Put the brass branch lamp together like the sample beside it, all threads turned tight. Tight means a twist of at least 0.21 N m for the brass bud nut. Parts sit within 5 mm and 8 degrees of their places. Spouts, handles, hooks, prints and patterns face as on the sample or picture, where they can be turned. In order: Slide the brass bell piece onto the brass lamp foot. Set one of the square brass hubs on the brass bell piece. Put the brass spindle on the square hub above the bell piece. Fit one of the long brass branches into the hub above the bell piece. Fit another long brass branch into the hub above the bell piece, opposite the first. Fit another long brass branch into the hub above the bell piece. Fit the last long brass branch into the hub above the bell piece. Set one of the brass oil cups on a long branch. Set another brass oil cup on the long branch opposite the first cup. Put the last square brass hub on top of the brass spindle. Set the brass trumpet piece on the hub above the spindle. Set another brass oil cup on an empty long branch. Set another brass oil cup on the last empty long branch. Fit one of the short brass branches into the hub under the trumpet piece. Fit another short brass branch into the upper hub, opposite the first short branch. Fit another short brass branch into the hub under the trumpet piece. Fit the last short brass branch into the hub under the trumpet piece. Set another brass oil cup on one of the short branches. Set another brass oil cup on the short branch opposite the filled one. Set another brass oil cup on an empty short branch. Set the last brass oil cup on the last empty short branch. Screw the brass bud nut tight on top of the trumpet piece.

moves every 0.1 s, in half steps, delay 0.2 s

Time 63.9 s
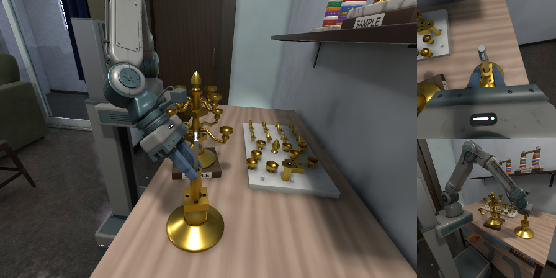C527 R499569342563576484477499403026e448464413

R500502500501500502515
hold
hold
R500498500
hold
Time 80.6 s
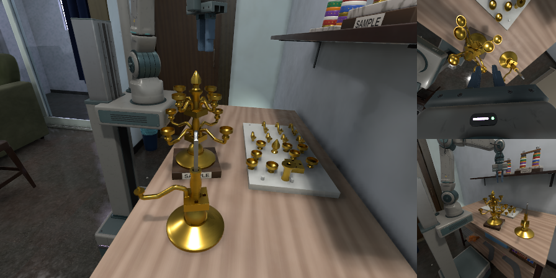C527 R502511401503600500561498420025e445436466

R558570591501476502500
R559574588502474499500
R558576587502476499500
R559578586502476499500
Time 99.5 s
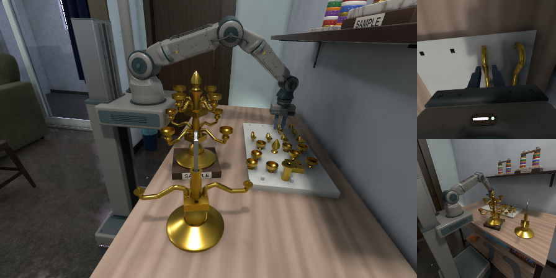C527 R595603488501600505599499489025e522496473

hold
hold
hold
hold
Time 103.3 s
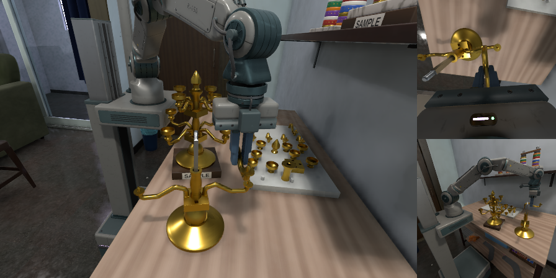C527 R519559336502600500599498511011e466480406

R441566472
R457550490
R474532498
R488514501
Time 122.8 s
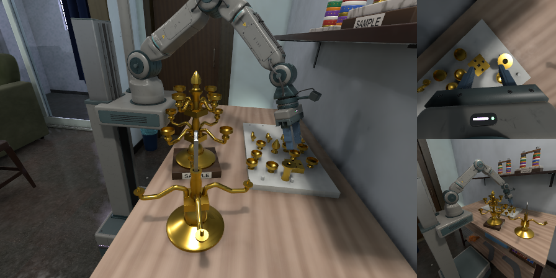C527 R580581401527593475432500427056e507474456

R557530520
R535518513
R516508506
hold
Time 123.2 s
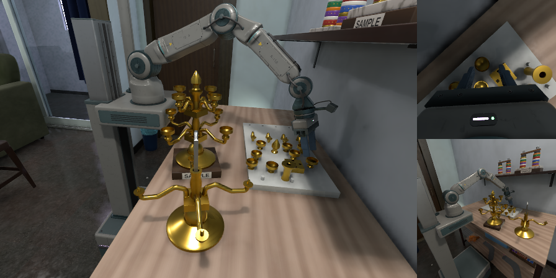C527 R597591407527593475432500427056e517490459

hold
hold
hold
hold
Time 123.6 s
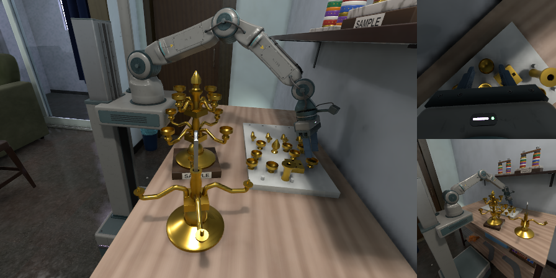C527 R599592408527593475432500427056e518492460

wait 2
R501508497
R502516496499500498500
R505528497
R507532496502498499500
R505528497
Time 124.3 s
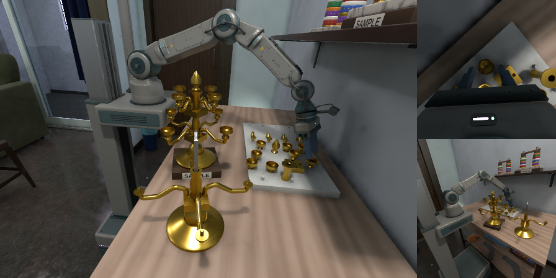C527 R600594407528593475432500427056e519493459

R504518495
R502510499
R502506499
hold
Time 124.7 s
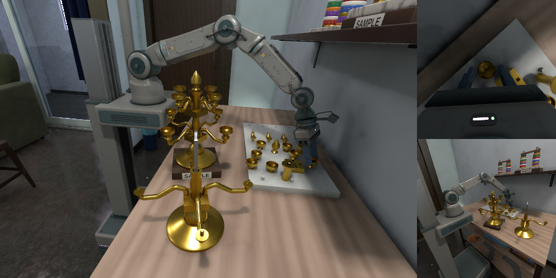C527 R601599407528593476433501426056e520497457

R500500500500500500460
R500498500500500500460
R500500500500500500460
R499500498499500498490
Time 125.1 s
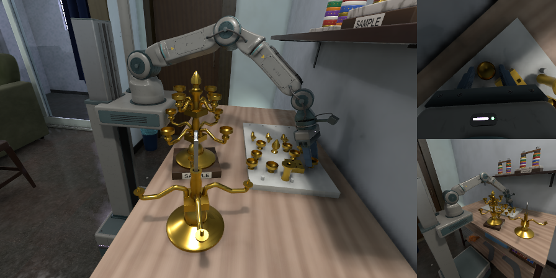C527 R601600407528593476433501426051e520498457

R500500500499500498490
R500500500500500500490
hold
hold
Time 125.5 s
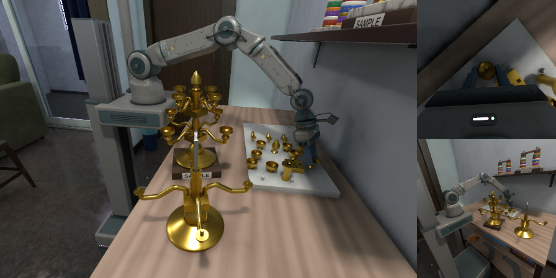C527 R601600407529592475433501426041e520498457

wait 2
R498488501
R497472499
R487448492
R472432483
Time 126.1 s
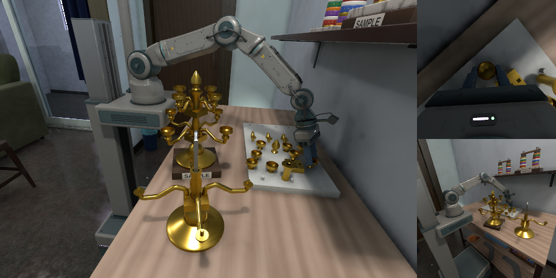C527 R601600407529593475433501426041e520497457

R446426466
R424430450
R409442438499500503500
R404452432
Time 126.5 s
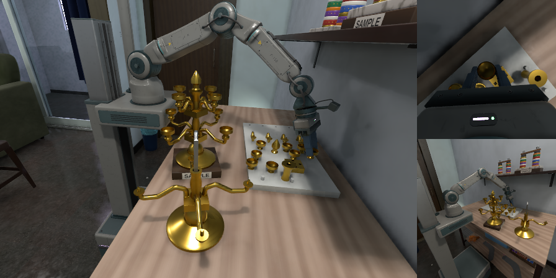C527 R595587403529592475433501426041e514486456

R405460429
R404464424501500504500
R405470422
R406476420499500503500
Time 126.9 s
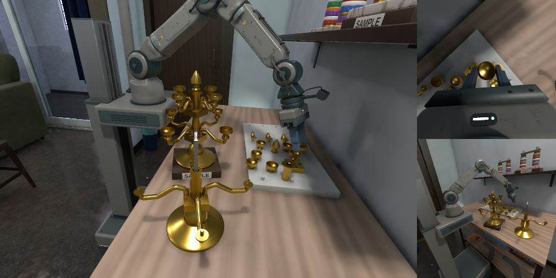C527 R575576389528593475433500426041e502472448

R407478418499500503500
R408482415
R409486414499502503500
R411490417
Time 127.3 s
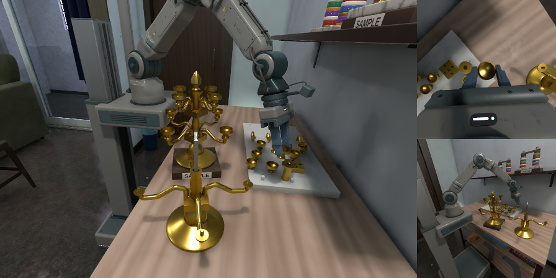C527 R555570371526593474433498426041e490466439

R423492424
R435494435
R456498455
R472500473
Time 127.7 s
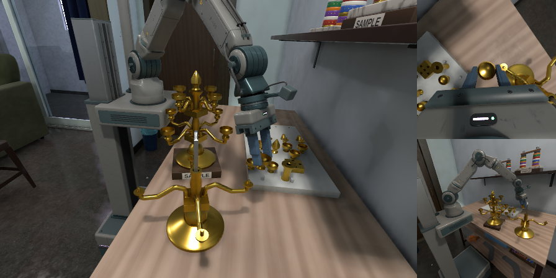C527 R537568354524593474432497426041e480465428

R488500489
hold
R500500500
hold
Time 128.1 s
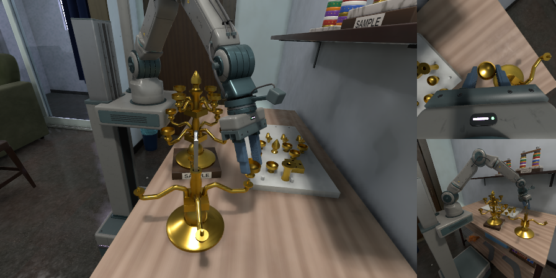C527 R530568347525593474432497426041e476466424

hold
R500504500
R500508500500498500500
R500510500
R500510500
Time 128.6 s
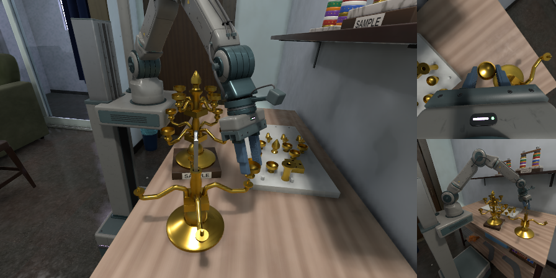C527 R530568347524593474432497426041e476466424

R500510500
R500510500
R498510501
R498510501
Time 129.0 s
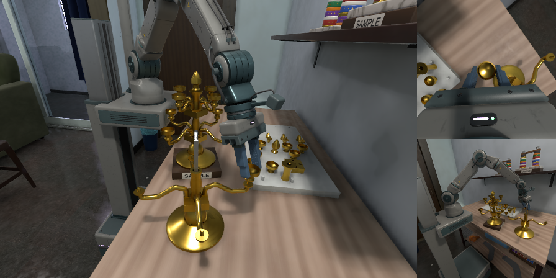C527 R530570347525593474433497426041e476467423

R500510500
R500510500
R497510499
R497508499
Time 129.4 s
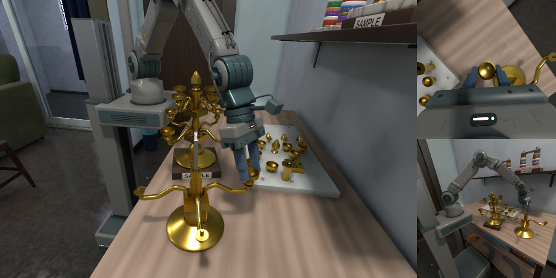C527 R530573347525593474433497426041e476468422

hold
R498502501
hold
hold
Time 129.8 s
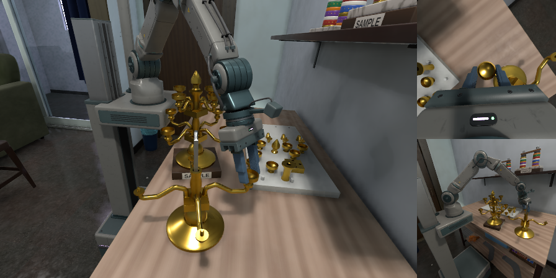C527 R530574347525593474433497426041e477468422

R499502498500500500515
hold
hold
hold
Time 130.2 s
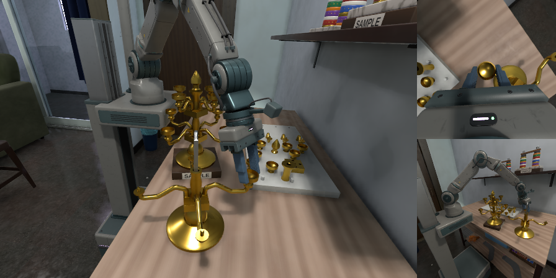C527 R530574347525593474433497426054e476468422

R501498502
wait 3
R498488501
R498476504
R498458508
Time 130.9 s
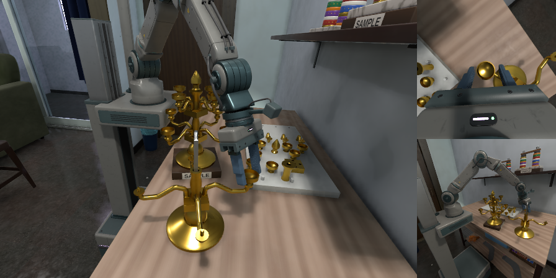C527 R530574347525593474433497426056e476468422

R502446518500502500500
R520438537500508500500
R540442560502516499500
R560462580502520499500
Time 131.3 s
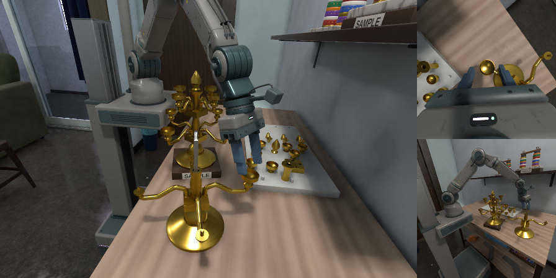C527 R530566348525593474433497426056e475464426

R568488592501524497500
R566520593499524498500
R561544592499524498500
R555564586501524497500
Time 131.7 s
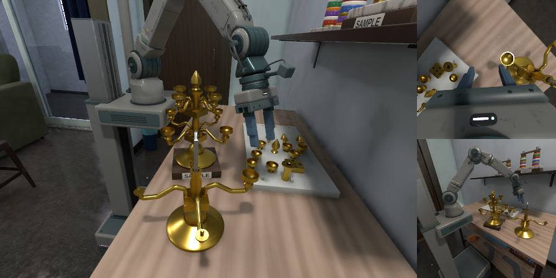C527 R541558364522593471423499436056e482458440

R549576581501522497500
R541584576502514499500
R538588571500506500500
R530582559
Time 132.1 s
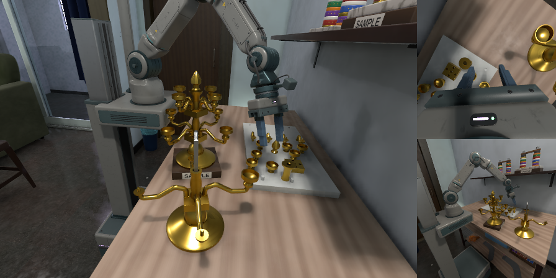C527 R552571383519593468413500450056e495462453

R525570548
R518548534
R512528521
R504512509
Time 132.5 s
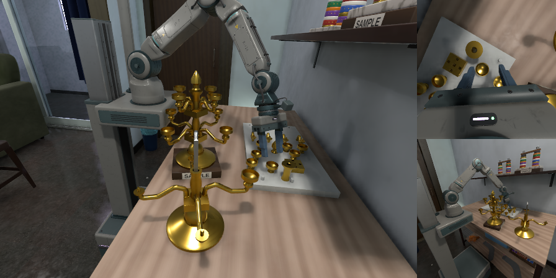C527 R559588396518593467412500453056e506471459

hold
hold
hold
R501508497
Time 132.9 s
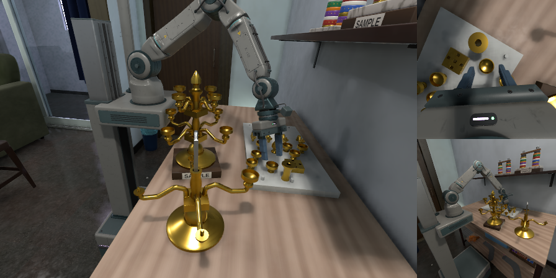C527 R561592399518593467412500453056e508473461

R502518496500502500500
R504530495
R503534493
R503528493
R502520496
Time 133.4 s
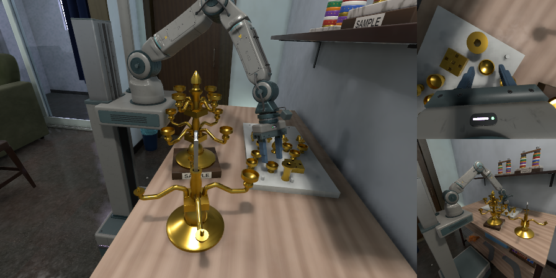C527 R561595398517593467411500454056e509476460

R502512499
R500508500
hold
hold
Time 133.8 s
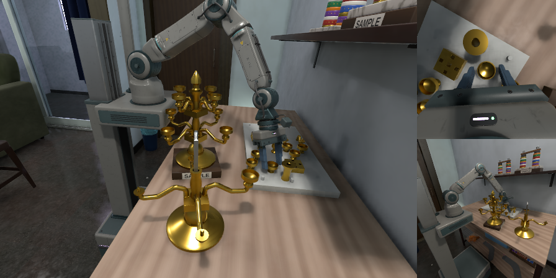C527 R561600397517593467411500454056e511479458

R500498500502500499460
R500498500502500499460
R500500500500500500460
hold
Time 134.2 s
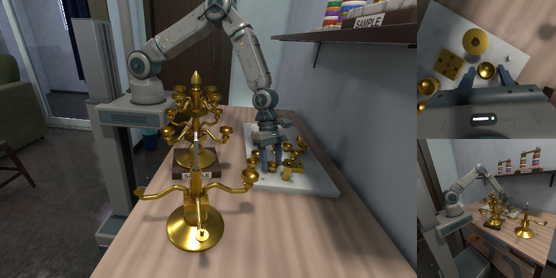C527 R561600397518593468411501454041e511480457

hold
hold
R499488498
R497472499
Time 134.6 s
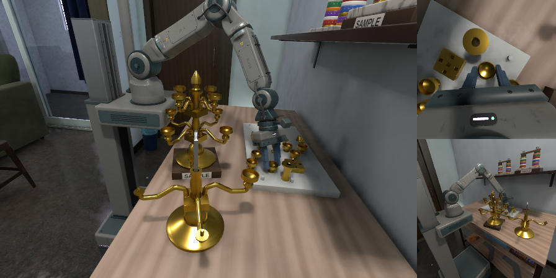C527 R562600397518593468411501454041e511480457

R488450493
R475428488
R460410479
R445400472
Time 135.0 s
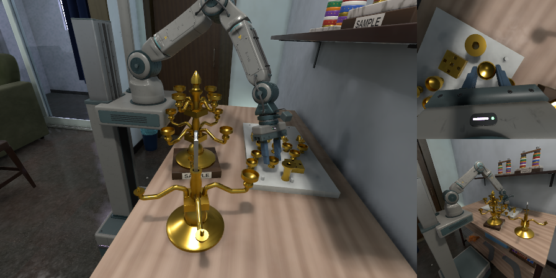C527 R560593396518593468411501454041e509476458

R436402465500502500500
R431406462
R424412457500504500500
R419418453502506499500
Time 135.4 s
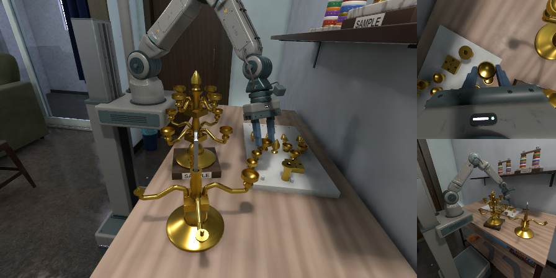C527 R548572390518593467411501454041e496461458

R414426449501506497500
R411434446499506498500
R406446442500508500500
R402458440502508499500
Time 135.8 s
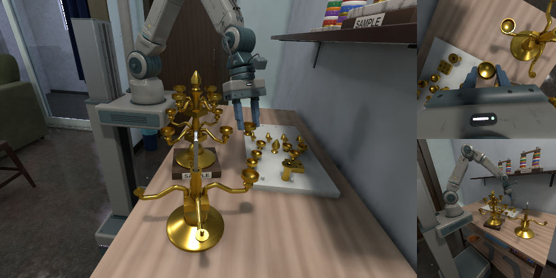C527 R530556380518593467410502457041e480450456

R398474436502506499500
R396486434499506498500
R396500434499508498500
R398514433500508500500
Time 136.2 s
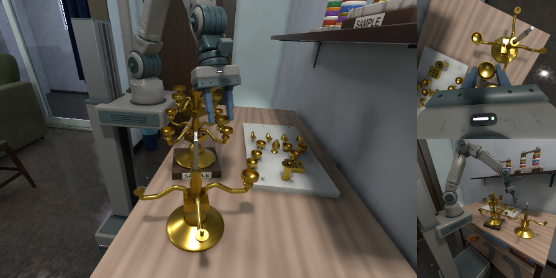C527 R509548366517593466408503462041e467445452

R400530432500506500500
R404542434501506497500
R407552437501506497500
R414558442500506500500
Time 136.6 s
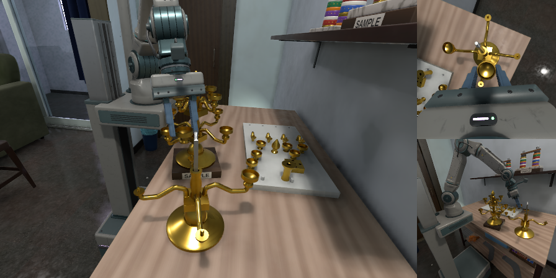C527 R488552352516592466406504466041e460446443

R426558450
R440552460
R458536473
R476522485
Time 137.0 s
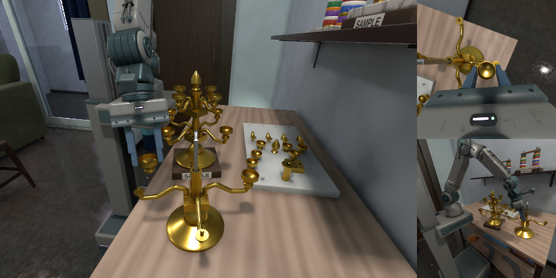C527 R471564340516593465405505470041e453452428

R489510495
hold
hold
hold
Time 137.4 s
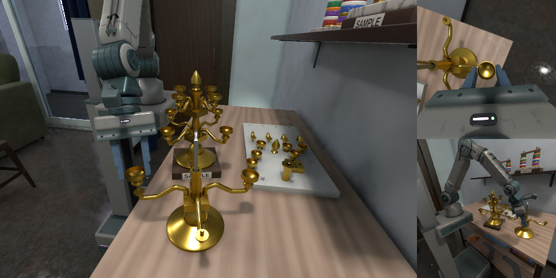C527 R466568337516592465405505470041e450456423

R501500502
R500504500
R500508500
R500510500
R501510502
R501510502
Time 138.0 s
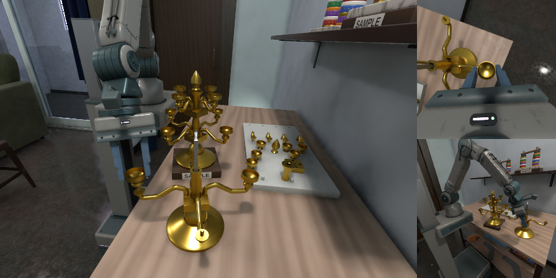C527 R466569337515592465405504470041e450456422

R500510500
R500510500
R502510499
R503510501
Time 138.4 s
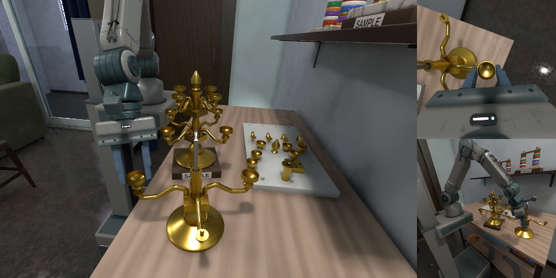C527 R466571337515592465405504470041e450457421

R501508502
R501508502
hold
R502502499
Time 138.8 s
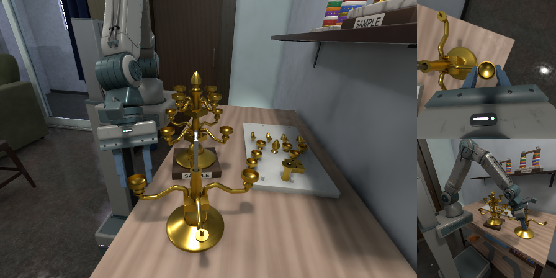C527 R467573337515592465405504470041e450458420

hold
hold
R500500500499500498515
hold
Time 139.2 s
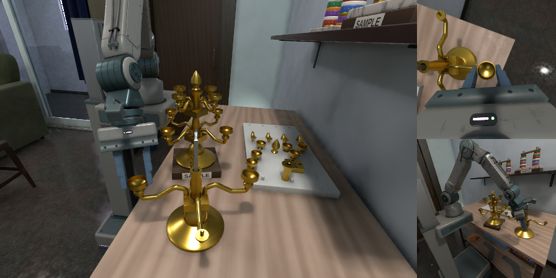C527 R467574337515592465405504470041e450458419

hold
R500500500
hold
hold
